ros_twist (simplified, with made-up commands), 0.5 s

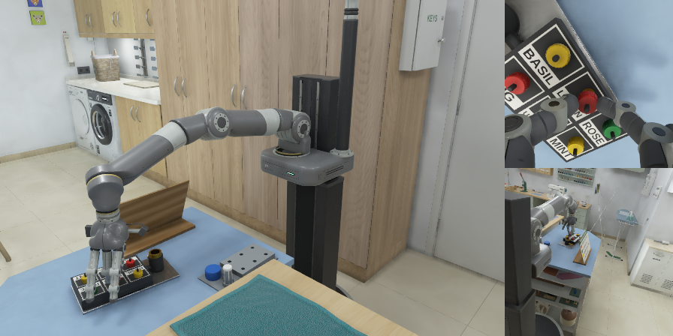R 834 20 78, 3 -3 -100, 68 73 0, 19, tips 0 -24 175, 30 107 170, 0 19 177, -30 107 170. Base. Camera 1181 979 737, -64 -69 -34, -73 68 -1

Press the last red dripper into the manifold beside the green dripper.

twist: {linear: {x: -0.005, y: 0.001, z: -0.054}, angular: {x: 0.00, y: 0.00, z: 0.00}}
gripper: {position: 0.004}
thumb: {thumb_x: 0.000, thumb_y: 0.000, thumb_z: 0.000}
index: {index_x: 0.000, index_y: -0.018, index_z: 0.008}
middle: {middle_x: 0.000, middle_y: 0.000, middle_z: 0.000}
ring: {ring_x: 0.000, ring_y: -0.012, ring_z: 0.006}
cmd_vel: {linear: {x: 0.000, y: 0.000}, angular: {z: 0.000}}
